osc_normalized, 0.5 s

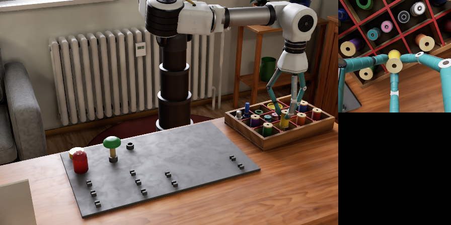R 581 50 925, 0 0 -100, 87 50 0, 22, tips 0 -18 199, 15 9 199, -15 8 199. Base. Camera 1405 -830 1534, -77 44 -46, 50 87 -1

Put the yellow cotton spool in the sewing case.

[0.002, 0.004, -0.142, 0.006, -0.014, 0.000, 0.92, 0.000, 0.000, 0.000, 0.000, 0.000, 0.000, 0.000, 0.000, 0.000, 0.000, 0.000, 0.000]
